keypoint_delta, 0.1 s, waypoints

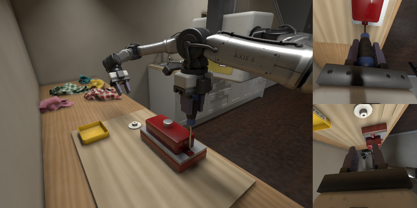R -168 253 752, 38 74 -55, 82 0 57, 34. L 96 196 419, 0 100 1, 87 -1 49, 29. Base. Camera 427, -1 40 92, 100 3 0

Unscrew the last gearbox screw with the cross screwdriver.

R501499499498502502499502501 L501493500474501483522500513
